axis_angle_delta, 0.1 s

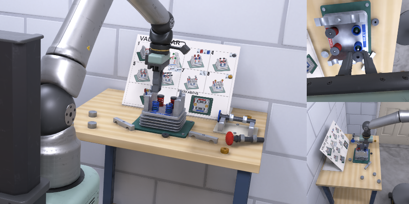R 611 -94 146, 0 0 -100, -100 0 0, 24. Camera -808 -461 545, 92 24 -29, 28 -96 8

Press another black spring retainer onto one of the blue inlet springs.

position: -0.1 -0.1 -2.2; rotation: 0.26 -0.38 0.89 0.2; gripper: 0.0
